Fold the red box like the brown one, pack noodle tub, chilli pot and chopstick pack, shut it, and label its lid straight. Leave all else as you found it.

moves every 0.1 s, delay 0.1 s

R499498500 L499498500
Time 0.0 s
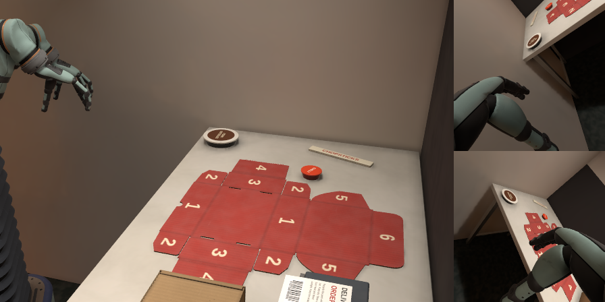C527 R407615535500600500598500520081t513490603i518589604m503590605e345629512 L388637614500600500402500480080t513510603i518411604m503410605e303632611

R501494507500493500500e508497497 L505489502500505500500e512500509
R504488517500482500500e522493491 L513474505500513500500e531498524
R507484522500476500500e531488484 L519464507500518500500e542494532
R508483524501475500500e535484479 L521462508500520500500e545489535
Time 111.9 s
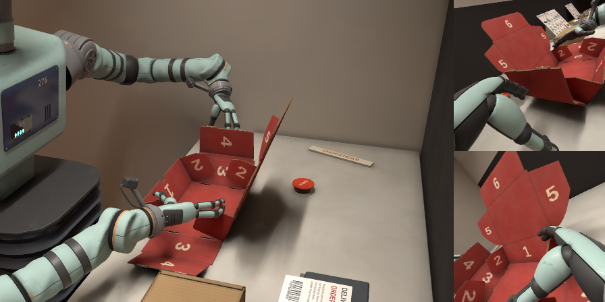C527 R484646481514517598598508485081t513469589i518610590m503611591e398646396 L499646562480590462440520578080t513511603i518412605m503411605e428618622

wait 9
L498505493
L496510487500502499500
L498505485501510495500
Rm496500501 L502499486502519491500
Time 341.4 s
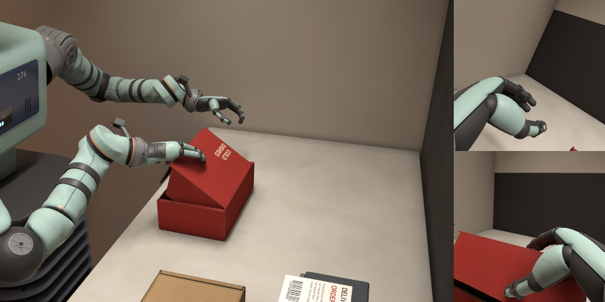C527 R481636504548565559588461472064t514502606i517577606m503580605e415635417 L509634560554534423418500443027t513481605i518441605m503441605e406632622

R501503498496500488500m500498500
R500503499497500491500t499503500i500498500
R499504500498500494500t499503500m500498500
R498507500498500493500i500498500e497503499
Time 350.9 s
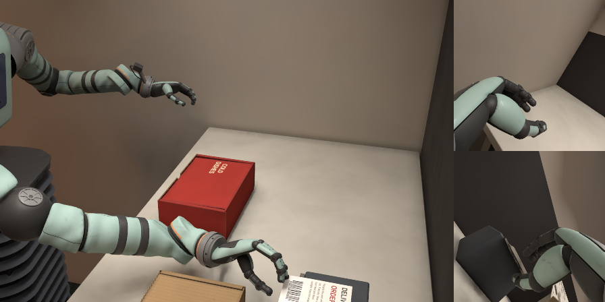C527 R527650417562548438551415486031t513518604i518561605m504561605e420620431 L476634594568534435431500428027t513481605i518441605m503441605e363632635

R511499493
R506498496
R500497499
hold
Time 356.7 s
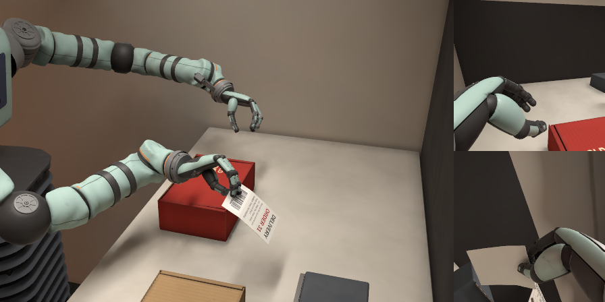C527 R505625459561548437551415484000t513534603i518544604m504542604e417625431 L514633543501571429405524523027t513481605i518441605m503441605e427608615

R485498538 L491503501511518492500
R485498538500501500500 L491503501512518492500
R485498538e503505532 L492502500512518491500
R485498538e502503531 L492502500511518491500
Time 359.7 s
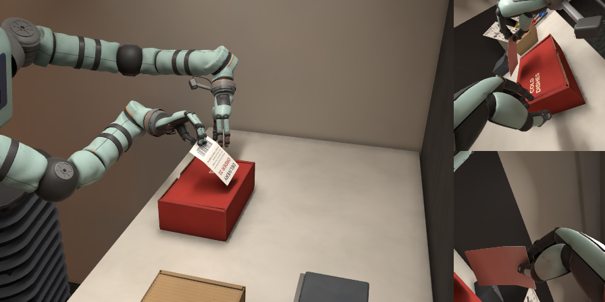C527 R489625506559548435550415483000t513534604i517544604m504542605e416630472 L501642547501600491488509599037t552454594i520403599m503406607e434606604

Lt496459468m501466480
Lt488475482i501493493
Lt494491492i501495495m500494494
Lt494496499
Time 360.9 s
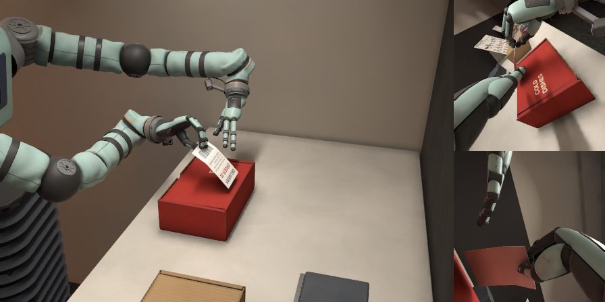C527 R490629508562540432556417502000t513534604i517544604m504542605e419627468 L506642543499600491505509599025t547413563i523380582m504371586e441602589

R499499500500499500500
hold
L498498499
hold
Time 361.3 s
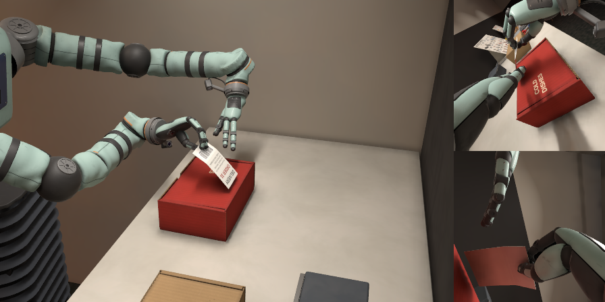C527 R490629508562540432556417503000t513534604i517544604m504542605e419627468 L506642543499600491505509600025t547413563i523380582m504371586e441602590

R498498499t500505498m500497498
R498497500 L497498500
hold
L498498500
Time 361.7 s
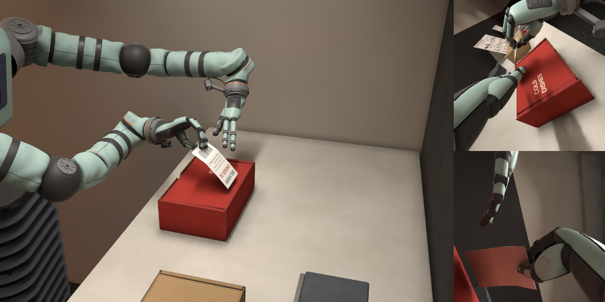C527 R490628508562540432556417503000t513534604i517544604m504542605e419627468 L506642543499600491505509600025t547413563i523380582m504371586e440602590

hold
hold
R498504499
R497509499500499500500
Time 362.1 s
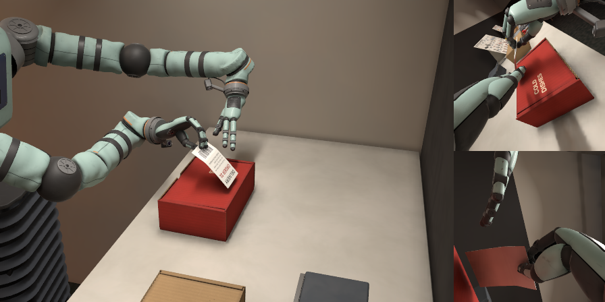C527 R489630508562540433556417503000t513534604i517544604m504542605e419628468 L506642543499600491505509600025t547413563i523380582m504371586e440602590

R496510500
R494508501
R492508501500500499500
R492509501500500498500 L497498496
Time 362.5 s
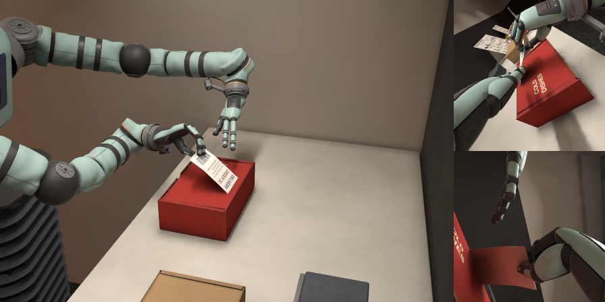C527 R488634509563539433555417503000t513534604i517544604m504542605e417630469 L506642543499600491505509600025t547413563i523380582m504371586e440602590

R493509501500500498500 L495500482500501499500
R493509501499500498500 L493503467500502499500
R494510500499500497500e497502503 L492506464500503500500
R494509499499500497500e499500503 L493507468500503500500
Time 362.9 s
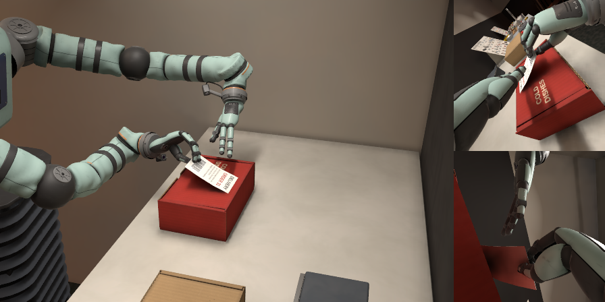C527 R485639510564536433552415504000t513534604i517544604m504542605e414633470 L504644532500600491508509599025t547413563i523380582m504371586e441604585

R495510500499500497500e498500504 L494508476
R496510501499500497500e498501505 L495509484500502500500
Re499500504 L497511493
R498500499 L498512498
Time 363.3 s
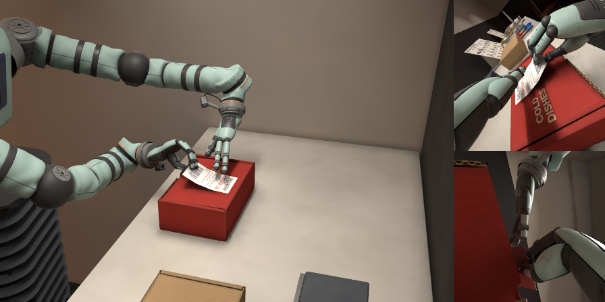C527 R484643510566532432549413506000t513534604i517544604m504542605e414633471 L503649525499600492510508599025t547413563i523380582m504371586e441605579

L498513499
L498514499
L498508500
Lm500500499
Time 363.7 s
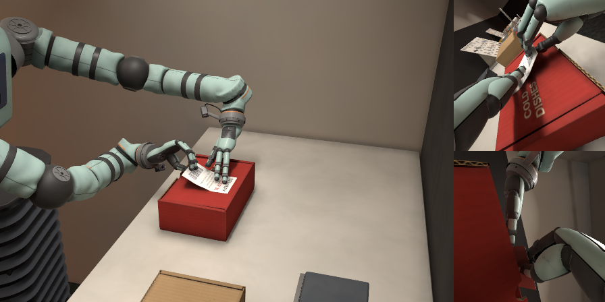C527 R484643510566533432549413506000t513534604i517544604m504542605e413633471 L502655524499600491510509599025t547413563i523380582m504370584e441608578

Lm500501501
L498499499m500502502
hold
Lm500502503
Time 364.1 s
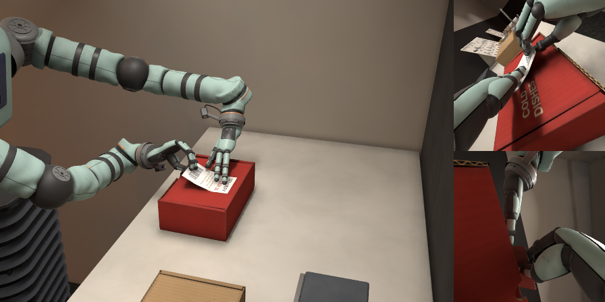C527 R484643510566533432549413506000t513534604i517544604m504542605e413633471 L502655524499600491510509599025t547413563i523380582m504370584e441608578

R500499499 Lm500502503
Lm500503503
Lm500502502
Lm500502502
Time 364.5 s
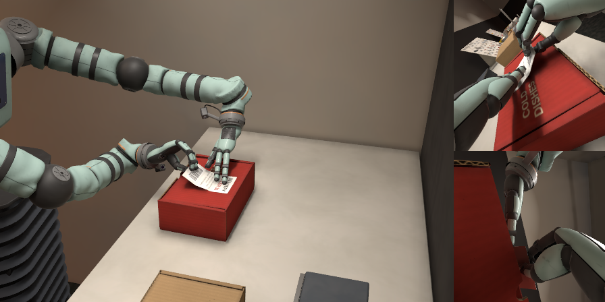C527 R484643510566533432549413506000t513534603i517544604m504542605e413633471 L502655524499600491510509599025t547413563i523380582m503370584e441608578

Lm501503503
Lm501503504
Rt500503499i500498499m500499499
R499498499t500501500i500500501m500499500 L498501500m500504504
R499497499t500499500i500501500m500501500 Lm500503503
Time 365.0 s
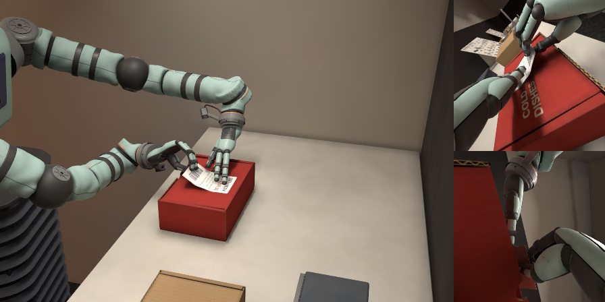C527 R484643510566533432549413506000t513534604i517544604m504542605e413633471 L502655524499600491510509599025t547413563i523379582m504370584e441608578

R498497500t500498500i500502500m500502500e503497500 Lm500504504
R494497501t500497500i500503500m500503500e501498500 Lm500504505
R489497502t500497500i500503500m500503500e497503500 Lm500505505
R484498504t499494500i500505500m500508500e495506501 Lm499505506
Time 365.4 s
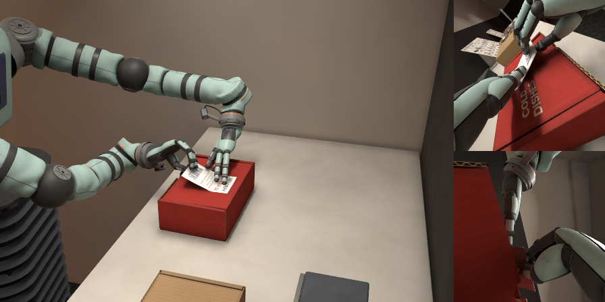C527 R483643510566533432549413506003t514530604i517547605m504545605e413633471 L503655524499600490511510599025t547413563i523379581m505370584e441608578

R482498504t498493500i500505500
R483498504t498494500i500504501m500506501 Lm497505506
R484498504t497496500 Lm497506507
R484498504 Lm496506507
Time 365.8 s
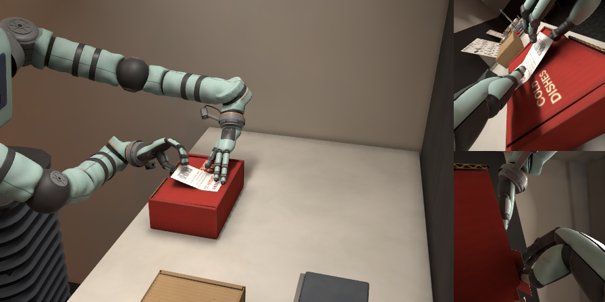C527 R476643512566533432549413506016t514523604i517552605m504552605e411637471 L502655524499600490511510599025t547413563i523379582m506370584e441608578

R483498504i500501500
R482497498504496500500 L497495500502498500500m496505506
R481494487509488499500 L492483500501496500500i499499499m500500499
R481493476512482499500t499501500e505503447 L486481502501494500500i499500500m501498497
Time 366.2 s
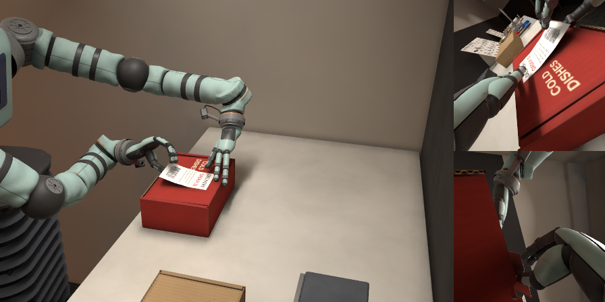C527 R468642512572537441548412504018t511522604i517553605m504553606e408641464 L501652525499600491508509599023t547413563i523379581m502375590e440608582

R482493471513481499500t500501500e506496441 L479489504500494500500m502497496
R485494469513481500500 L478498504500495500500m501497497
R488494468513481500500t501501500 L484502503500496500500
R492494465513481500500t501502500 L490507502500497500500m500499499
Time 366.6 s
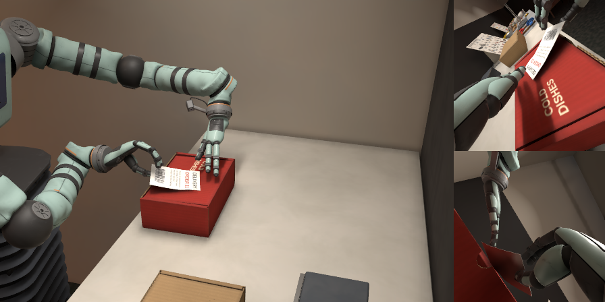C527 R461640500585545473547412501017t511523604i517553605m504553606e409637436 L494651527501600492500508600025t547413563i522379581m504371586e436612594

R496494464513482500500e501466438 L493514501500497501500e496507505
R499494462509485504500e500459443 L496513500e497505501
R502493461503490509500t501501500e496456449 L498506500500499500500
R504493458500493511500e491451452 L497496500
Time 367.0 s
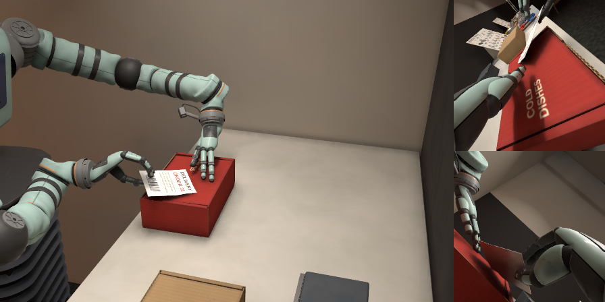C527 R460638484585553500553415501016t512525604i517553605m504553606e408620411 L492655527501600491496509600026t547413563i522379581m504369583e434614597

R506493454500493512500e484444454 L495484501i501499499m500503503
R509494451499493512500e478438457 L489481502i501500500m500502503
R510494448499494512500e470437461 L481489505m500500501
R507494459499495509500t500499500e473454475 L480497506i500501501
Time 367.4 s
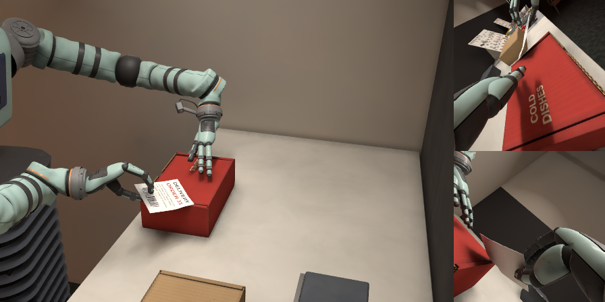C527 R463637462573568508567427508015t513525604i517553605m504553606e397594391 L487650528501600492496508600025t547413563i523379581m503371586e433612602

R503495481 L485501505m500499499
R501498496500500501500t500499501 L491508504m500499498
L496515502
L497514501
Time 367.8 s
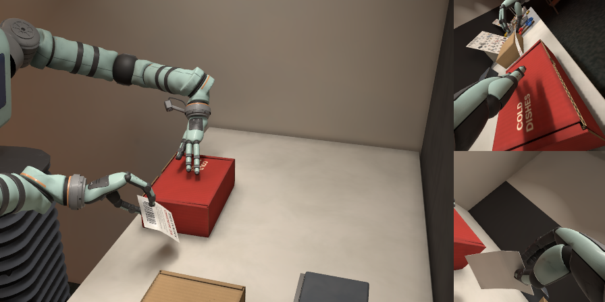C527 R464636457570571509570429509017t513524605i517553605m504553606e394588389 L483654530501600492496508600024t547413563i523380582m503371586e430615605

L498506500m500500499
Lm501500500
Rt500501499 L499501500m501501501
Lm501501500
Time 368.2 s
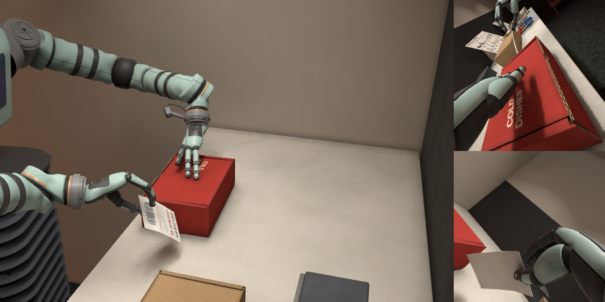C527 R464636458570570509570429509017t513524605i517553605m504553606e394588389 L483655530501600491496510599025t547413563i523380582m503370584e430616605

Lm501501501
Lm501501500
Lm501502501
Lm501501500
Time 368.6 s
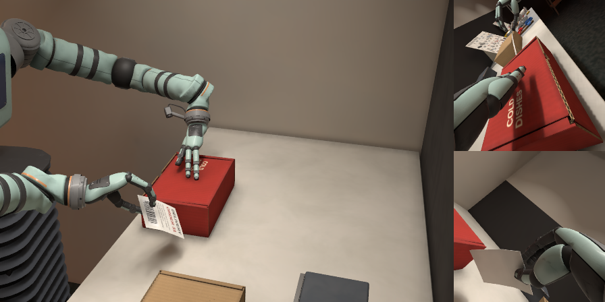C527 R464636458570570509570429509016t513525604i517553605m504553606e394588389 L483655530501600490496510599025t547413563i523380582m503370584e430616605

Lm501502501
Rt500499500 Lm501502500
Lm501503501
R499499501 Lm501502499
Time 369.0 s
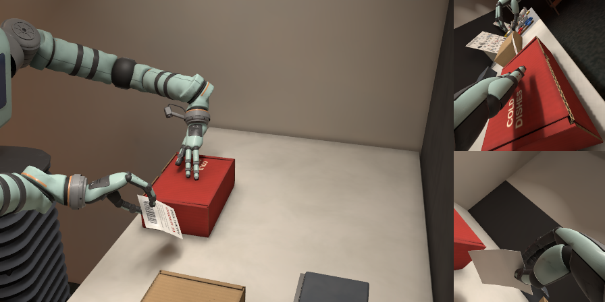C527 R464636457570570509570429509016t513524604i517553605m504553606e394588389 L483656530501600490496510599025t547413563i523380582m503369583e430616605

Lm501503501
Li500500499m501503503
hold
Li499500500m501503504
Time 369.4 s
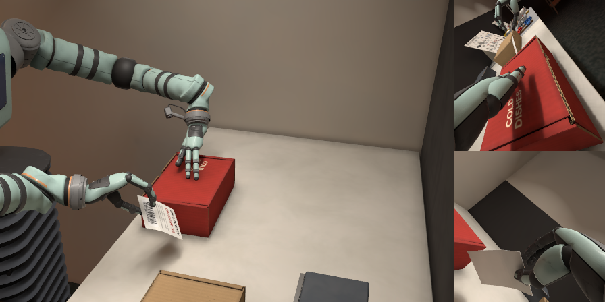C527 R464636458570570509570429509017t513524604i517553605m504553606e394589389 L483656530501600491496509600025t547413563i523379581m504370582e430616605

Lm501503505
Rt500501500
Lm501504505
L499497501m501504505
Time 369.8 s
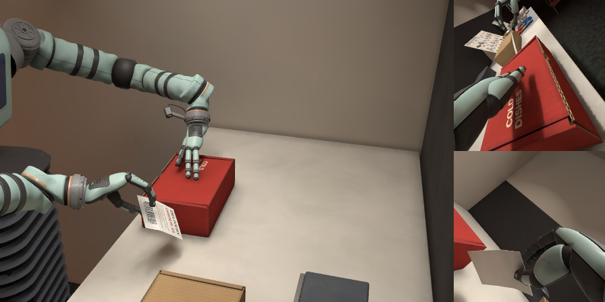C527 R464636458570570509570429509016t513524604i517553605m504553606e394589389 L483656530501600491496509600025t547413563i522379581m504370583e430616605

L499479501501499500500m501504506
R499498500 L499461501500498500500m501504505
L501455507500493500500m500500501
L504458515500488500500m499498498
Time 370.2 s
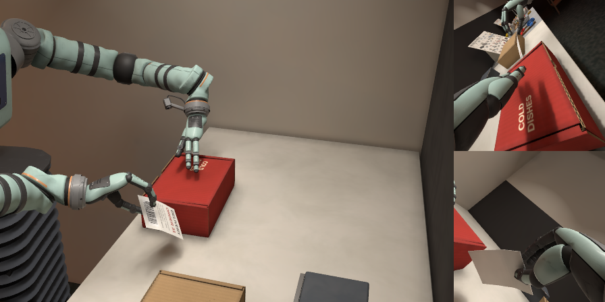C527 R464636458570570509570429509016t513525604i517553605m504553606e394588389 L483645530501600491493509599023t547413563i522379581m504374588e431609609

L509462526500486500500
L513466536500486500500
Rt500499501 L517471546500486500500
L518475549500487500500
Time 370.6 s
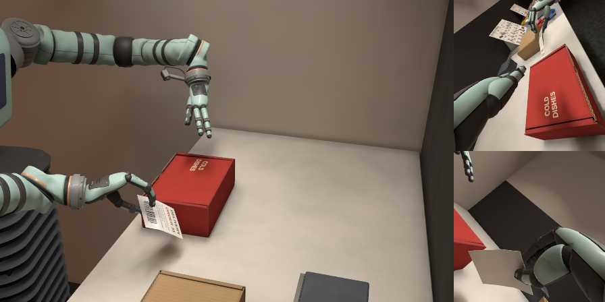C527 R464636458570570509570429509016t513524605i517553605m504553606e394588389 L490628546503600492469509595025t547413563i522379581m504371586e428599618

L511485531500492500500
L503494510
hold
Rt500501499
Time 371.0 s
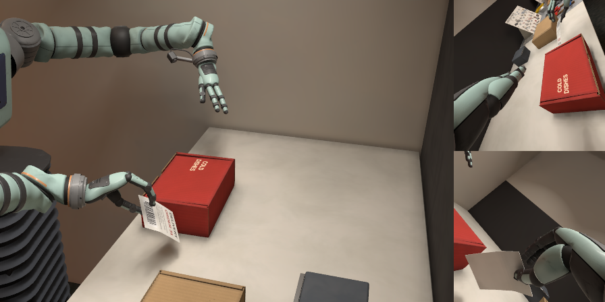C527 R464636458570570509570429509017t513524605i517553605m504553606e394588389 L493624555503600492463509592025t547413563i522379581m504371586e426596621

hold
hold
hold
L499500500
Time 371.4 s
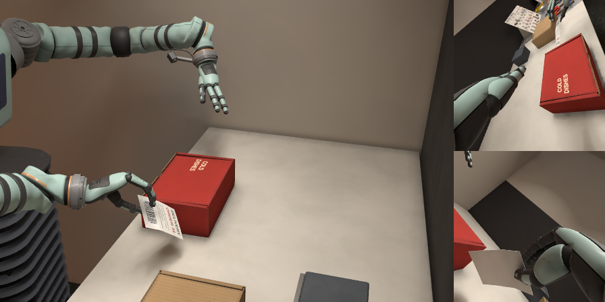C527 R464636458570570509570429509016t513525604i517553605m504553606e394588389 L493624554504600492463509592025t547413563i522379581m504371586e426596621

hold
hold
hold
hold
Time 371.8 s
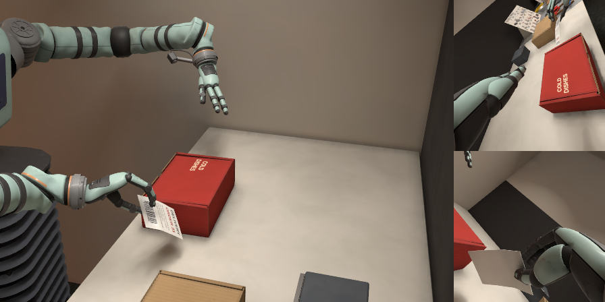C527 R464636458570570509570429509016t513525604i517553605m504553606e394588389 L493624554504600492463509592025t547413563i522379581m504371586e426597621

Rt500499500
hold
R499493501498503500500 L500501499501503499500
R499484503494508499500 L501506497501508498500
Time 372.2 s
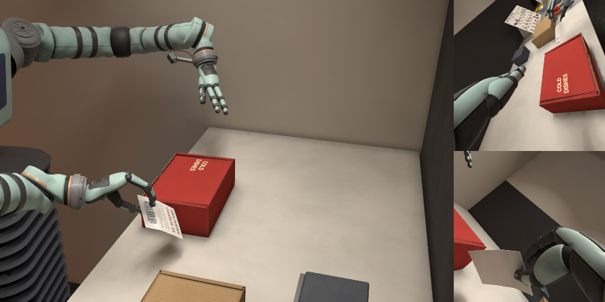C527 R464636458570571508570429509017t513524604i517553605m504553606e394588389 L493625554504600492463509593025t547413563i522379581m504371586e426597620

R500478505492511498500 L502510495502512497500
R500478506491512497500 L503511495502514496500
R500480506491512497500 L503511495502514496500
R500481508491512497500t500501500e523513520 L503510495503513496500
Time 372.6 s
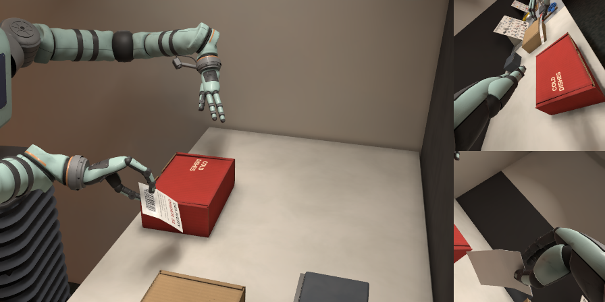C527 R465626459572568485569428506017t513524604i517553605m504553606e402592394 L495630552508600494485507599025t547413563i522379581m504371586e429601615

R500484509491513497500e524517523 L503510494503513496500
R501487509491513498500e521524525 L503511494502513496500
R501490510491512498500 L502511495502513496500
R501493510491511497500 L502510495503513496500
